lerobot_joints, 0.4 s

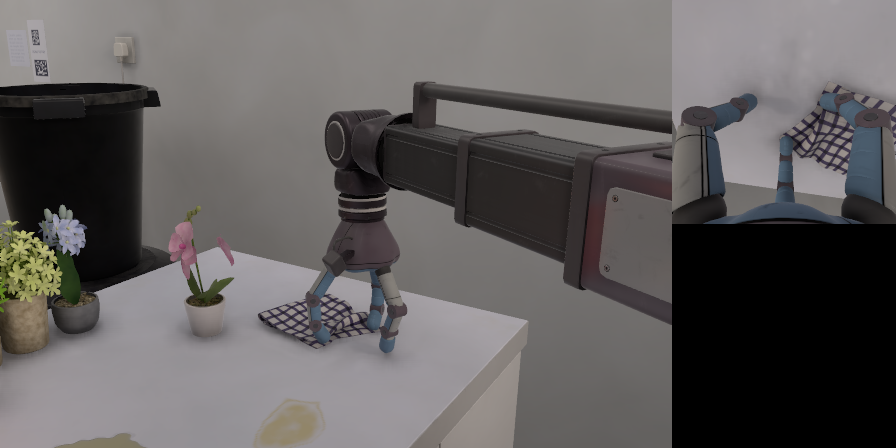R joints -16 117 117 0 -94 -9, 681 184 997, -6 -1 -100, 90 42 -6, 74, tips 0 -42 147, 42 30 147, -33 23 146. Torso joints 762. Camera -77 369 1367, 94 -18 -28, -19 -98 0
{"j1.pos": -16.1, "j2.pos": 117.3, "j3.pos": 117.3, "j4.pos": 0.5, "j5.pos": -93.8, "j6.pos": -9.1, "grip.pos": 52, "thumb_x.pos": 0.0, "thumb_y.pos": -42.5, "thumb_z.pos": 146.6, "index_x.pos": 42.2, "index_y.pos": 29.7, "index_z.pos": 146.6, "middle_x.pos": -33.2, "middle_y.pos": 22.9, "middle_z.pos": 146.5, "t1.pos": 761.6}

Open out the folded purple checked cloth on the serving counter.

{"j1.pos": -13.5, "j2.pos": 95.3, "j3.pos": 95.3, "j4.pos": -2.1, "j5.pos": -95.6, "j6.pos": -21.9, "grip.pos": 46, "thumb_x.pos": 0.0, "thumb_y.pos": -41.8, "thumb_z.pos": 146.4, "index_x.pos": 32.3, "index_y.pos": 12.1, "index_z.pos": 146.4, "middle_x.pos": -41.8, "middle_y.pos": 18.7, "middle_z.pos": 147.4, "t1.pos": 759.6}
